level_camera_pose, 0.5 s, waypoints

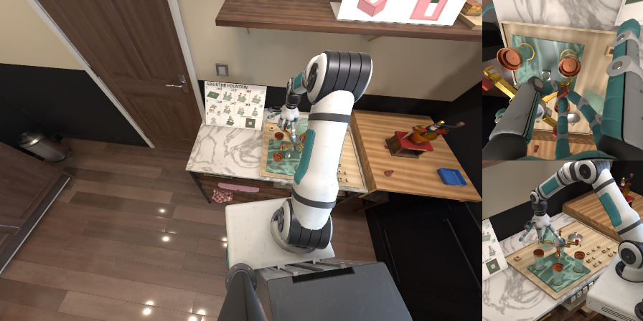R 254 704 635, 3 100 -4, 84 0 55, 19, tips 0 -18 146, 108 -35 133, 10 14 147, -10 14 146, -107 -35 135. Base. Camera 1792, 0 86 50, 100 0 0
R563676409503600496584500555019t500500500i500500500m500500500r500500500l500500500 B500500500

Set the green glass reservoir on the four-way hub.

R564674409503600496584500555020i502499498m501500500l494498495
